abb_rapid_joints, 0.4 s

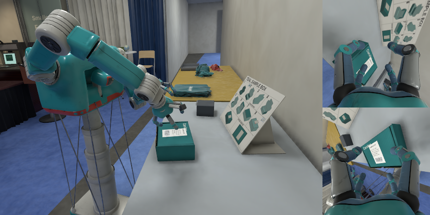R joints 110 49 -132 89 8 32 -50, 534 -136 1002, 12 66 -74, -77 -41 -49, 84, tips 0 -49 123, 48 0 124, 0 48 123, -49 0 124. L joints 19 5 -33 136 -22 -106 -104, 429 146 1000, 80 5 -59, 38 72 58, 70, tips 0 41 123, 41 0 123, 0 -42 123, -42 0 123. Torso joints 478. Base. Camera 793 -850 1319, -36 87 -34, 93 37 -5
T_ROB_R: MoveAbsJ [110.5,49.4,-132.1,88.7,8.1,31.9,-50.2], vmax, fine, tool0;
T_ROB_R: g_MoveTo 84.0;
T_ROB_R: Set_thumb [0.0,-49.0,123.0];
T_ROB_R: Set_index [48.2,0.0,123.8];
T_ROB_R: Set_middle [0.0,48.4,123.2];
T_ROB_R: Set_ring [-48.6,0.0,123.8];
T_ROB_L: MoveAbsJ [19.2,5.3,-33.2,136.3,-21.6,-105.6,-104.5], vmax, fine, tool0;
T_ROB_L: g_MoveTo 70.2;
T_ROB_L: Set_thumb [0.0,41.5,122.9];
T_ROB_L: Set_index [41.3,0.0,122.8];
T_ROB_L: Set_middle [0.0,-42.1,123.1];
T_ROB_L: Set_ring [-41.9,0.0,123.3];
Set_torso [477.6];
Set_base [0.0,0.0,0.0];

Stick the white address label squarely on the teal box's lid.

T_ROB_R: MoveAbsJ [110.3,51.6,-131.2,87.9,4.9,33.8,-47.7], vmax, fine, tool0;
T_ROB_R: g_MoveTo 86.2;
T_ROB_R: Set_thumb [0.0,-49.4,123.5];
T_ROB_R: Set_index [49.4,0.0,123.6];
T_ROB_R: Set_middle [0.0,49.8,123.3];
T_ROB_R: Set_ring [-49.5,0.0,123.6];
T_ROB_L: MoveAbsJ [19.2,5.3,-33.3,136.3,-21.7,-105.6,-104.5], vmax, fine, tool0;
T_ROB_L: Set_thumb [0.0,42.0,123.7];
T_ROB_L: Set_index [42.3,0.0,122.9];
T_ROB_L: Set_middle [0.0,-42.0,123.1];
T_ROB_L: Set_ring [-42.0,0.0,123.2];
